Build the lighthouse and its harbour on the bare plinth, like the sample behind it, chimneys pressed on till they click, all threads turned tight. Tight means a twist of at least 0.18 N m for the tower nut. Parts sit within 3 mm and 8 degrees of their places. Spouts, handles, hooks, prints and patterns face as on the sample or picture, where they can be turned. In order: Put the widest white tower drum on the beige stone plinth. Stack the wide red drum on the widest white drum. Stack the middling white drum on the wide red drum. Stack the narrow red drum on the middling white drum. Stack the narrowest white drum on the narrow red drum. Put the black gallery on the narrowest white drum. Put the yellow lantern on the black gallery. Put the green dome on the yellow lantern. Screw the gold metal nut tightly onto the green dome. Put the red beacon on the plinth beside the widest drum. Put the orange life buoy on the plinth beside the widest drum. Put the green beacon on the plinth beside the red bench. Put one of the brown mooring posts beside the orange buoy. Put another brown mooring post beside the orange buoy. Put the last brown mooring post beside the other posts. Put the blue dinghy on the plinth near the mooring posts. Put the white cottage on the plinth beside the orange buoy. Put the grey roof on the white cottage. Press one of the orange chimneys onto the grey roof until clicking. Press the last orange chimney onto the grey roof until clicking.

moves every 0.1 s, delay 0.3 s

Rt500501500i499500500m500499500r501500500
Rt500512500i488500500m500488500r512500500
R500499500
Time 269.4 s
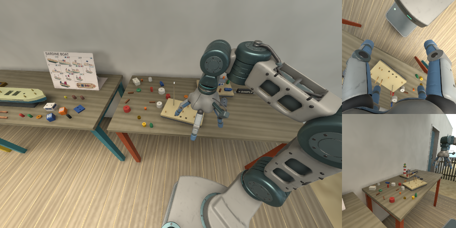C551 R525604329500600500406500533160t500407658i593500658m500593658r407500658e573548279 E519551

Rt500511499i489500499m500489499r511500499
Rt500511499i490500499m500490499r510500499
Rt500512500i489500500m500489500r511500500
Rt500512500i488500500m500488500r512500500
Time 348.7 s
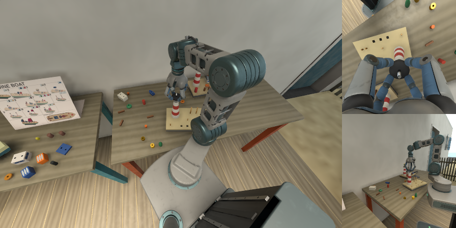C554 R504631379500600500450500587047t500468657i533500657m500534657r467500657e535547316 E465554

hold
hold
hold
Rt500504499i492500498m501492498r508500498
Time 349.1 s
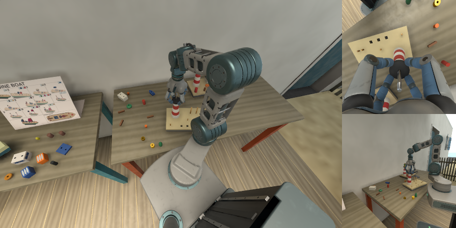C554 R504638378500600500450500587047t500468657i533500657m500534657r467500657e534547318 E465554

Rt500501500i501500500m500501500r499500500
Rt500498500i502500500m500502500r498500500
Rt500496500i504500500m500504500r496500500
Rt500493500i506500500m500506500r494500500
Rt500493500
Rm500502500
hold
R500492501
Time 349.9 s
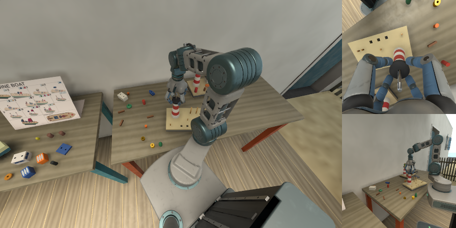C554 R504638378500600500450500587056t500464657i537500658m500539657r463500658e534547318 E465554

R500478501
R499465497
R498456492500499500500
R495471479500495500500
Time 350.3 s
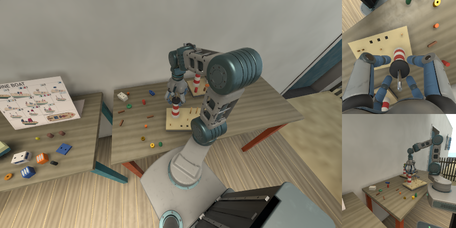C554 R505637379500600500450500587063t500459657i541500658m500541657r459500658e535547318 E465554

R490505462500491500500
R487531451499489499500
R485539450499489500500
R481542453499489500500e517502500
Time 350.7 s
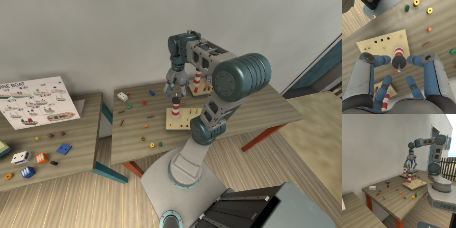C554 R503623372499600501446499584063t500459657i541500658m500541657r459500658e540548308 E465554

R477543455499489500500e509496514
R474543457499488501500e494493520
R469542459499488501500e478494521
R465542462499489501500e462497519
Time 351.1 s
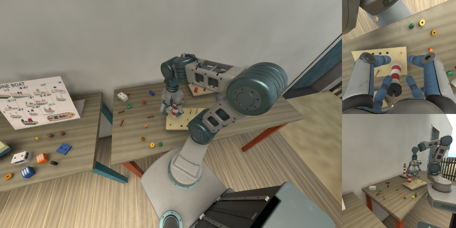C554 R497637354500600501435500576063t500459657i541500658m500541657r459500658e546549306 E465554

R461542466499489501500e450502514
R462539470499490501500e447507510
R466535475499491501500e451510507
R473530481500493501500
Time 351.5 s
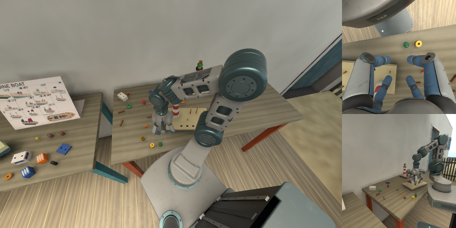C554 R484656336501600500423500563063t500459657i541500658m500541657r459500658e537547315 E465554

R481524487500495501500
R489516492
R496507497499499501500
R499502499
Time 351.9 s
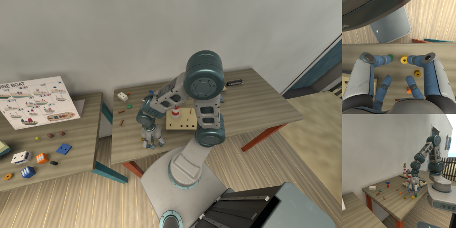C554 R470671326501600500415501553063t500459657i541500658m500541657r459500658e515551318 E465554

hold
R500500500
hold
hold
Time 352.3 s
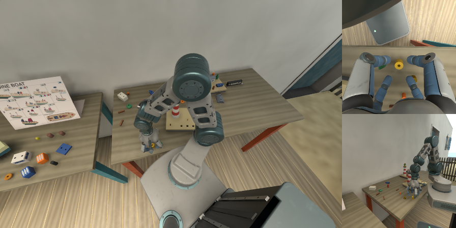C554 R467675324500600500414501551063t500459657i541500658m500541657r459500658e510552319 E465554

R500507500t500504500i495500500m500496500r506500500
R500514500
R500516500t500504500i495500500m500496500
R500514500t500504500i495500500m500496500r506500500
R500510500t500504500i495500500m500496500r505500500
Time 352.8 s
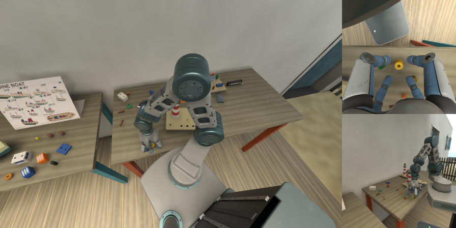C554 R467676324500600500414500551061t500460657i540500658m500540657r460500658e509553319 E465554

R500506501t500504500i495500500m500496500r505500500
R500503501t500504501i495500500m500496501r506500500
Rt500504501i495500500m500496501r505500500
Rt500505500i495500500m500495500r506500500
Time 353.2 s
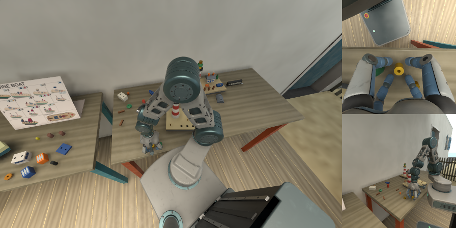C554 R467682323501600500414501551051t500465657i533500658m500535657r468500658e503555320 E465554

Rt500506500i495500500m500494500r506500500
Rt500506500i495500500m500494500r506500500
Rt500505500i495500500m500495500r506500500
Rt500506500i495500500m500494500r506500500
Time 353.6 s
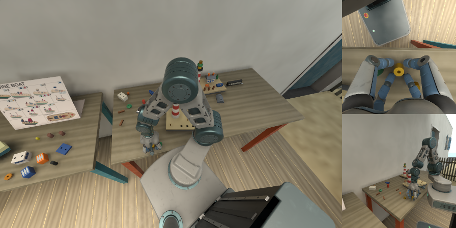C554 R467683324500600500414500551039t500471658i527500658m500530658r475500658e503556320 E465554

Rt500506500i495500500m500494500r506500500
Rt500506500i500500499m500494500r500500499
Rt500500499i500500499m500494500r500500499
Rt500505497i492500497m500494497r509500496
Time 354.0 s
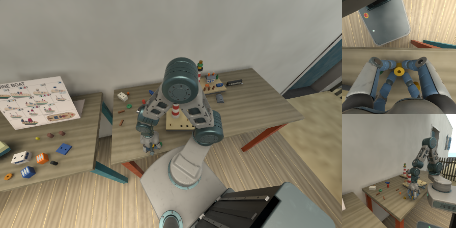C554 R467683324500600500414500551027t500478658i523500658m500524658r480500658e503556320 E465554

Rt500511494i482500492m500485492r518500492
Rt500517492i474500488m500478487r525500487
Rt500517492i473500486m500476486r526500486
Rr525500486
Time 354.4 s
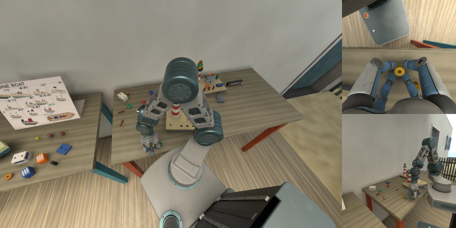C554 R467683324500600500414500551022t500479658i523500658m500521659r481500658e503555320 E465554

Rm500476486
hold
hold
R500486500
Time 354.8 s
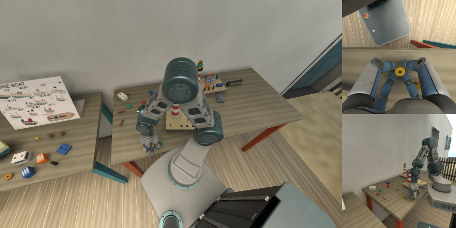C554 R467683324500600500414500551019t500482657i522500658m500520658r483500657e503556320 E465554

R500470500
R501455501
R503446504
R509442513500500500500
R515444523
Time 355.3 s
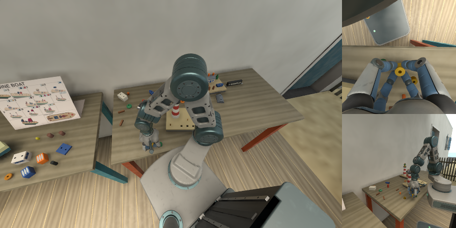C554 R467674324500600500414500551019t500482657i522500658m500520658r483500657e508553319 E465554

R522451533
R527458540
R529462544
R530464545t500515492m501476485
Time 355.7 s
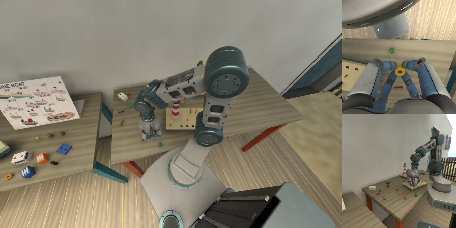C554 R472650331499600500414499550019t500482657i522500658m500520658r483500657e530547317 E465554

R530465546
R531465546i473500485m501476485r524500486
R531465545m501476486r524500487
R529466544m501476486
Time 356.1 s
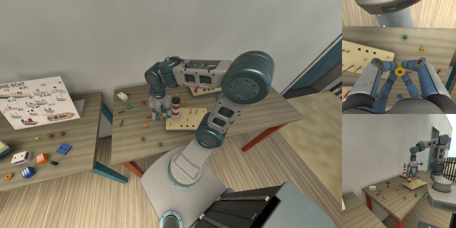C554 R485634350499600499414500550019t500481657i522500658m500520657r483500657e542547312 E465554

R526472541m501476486
R523480536m502476486
R517493526m502476486
R511505517m502476486
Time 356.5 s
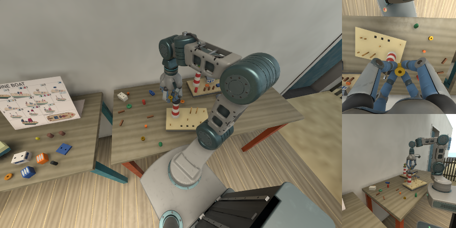C554 R499618370499600499414500550019t500481657i522500658m500520657r483500658e541547312 E465554

R506506509m502476486
Rm502476486
R500500500m502476486
Rm502476486
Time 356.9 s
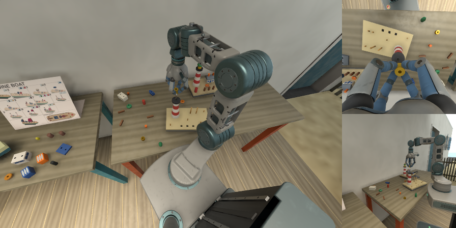C554 R504617378500600499414500550019t500481657i522500658m500520657r483500658e539547316 E465554

Rm502476486
Rm502476486
Rm502476486
Rm502476486
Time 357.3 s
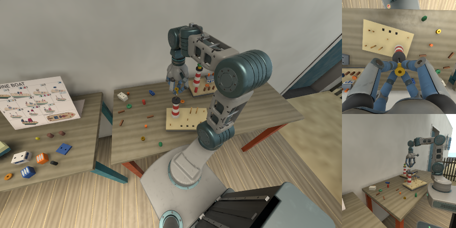C554 R504617379500600500414500550019t500481657i522500658m500520657r483500658e539547316 E465554

R500501500m502476486r523500487
R501502501m502476486
R501504502m502476486
R501505501m503476486
R501505500t501515493m503476486
R500505500t501515493m503476486
R500505500t501515493m503476486
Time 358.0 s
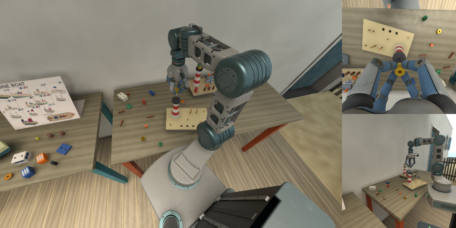C554 R505618379500600500414500550019t500481657i522500658m500520657r483500658e539547316 E465554

R500504500m503476486
Rm503476486
Rm503476486
Rm503476486
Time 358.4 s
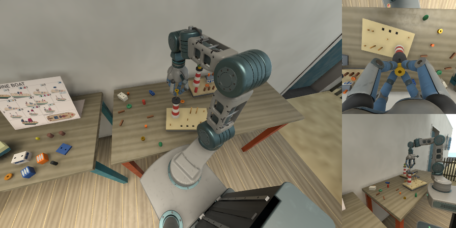C554 R505621379500600500414500550019t500481657i522500658m500520657r483500658e539547316 E465554

Rt501515492m503476486
R500506500t501515492i472500484m503476486
R500514500t501515492m503476485
R500520500t501515492m503476485
R500523500m503475485
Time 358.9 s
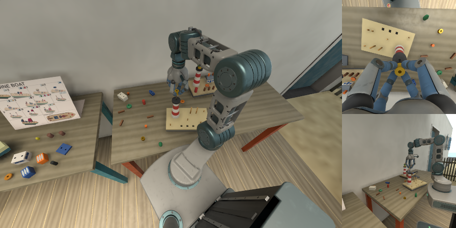C554 R505622379500600500414500550019t500481657i522500658m500520657r483500658e539547316 E465554

R500521500m503475485
R500517500t501515493m503475486
R500510500t501515493m503475486
Rm503475485
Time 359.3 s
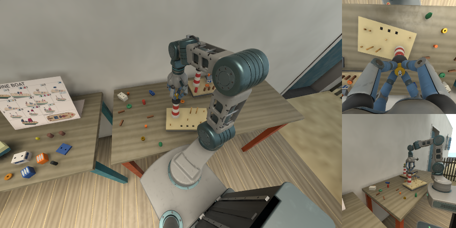C554 R505630379500600500414500550019t500481657i522500658m500520657r483500658e538547318 E465554

R500500500t501515492m504475485
Rt501515492m504475485
Rt501513493i475500486m503478487r521500489
Rt500506497i488500494m502490495r510500495
